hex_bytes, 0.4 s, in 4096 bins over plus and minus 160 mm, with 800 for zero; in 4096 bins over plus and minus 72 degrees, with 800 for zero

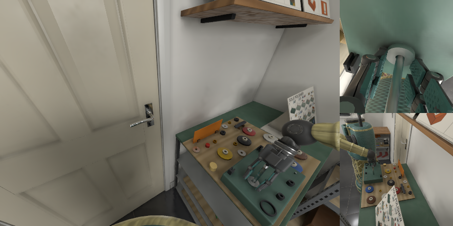R 330 462 222, -47 84 -27, 50 1 -87, 38. Camera 562, 0 56 83, 100 0 0

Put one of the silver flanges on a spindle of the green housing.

8007FA8017FA8007FD852
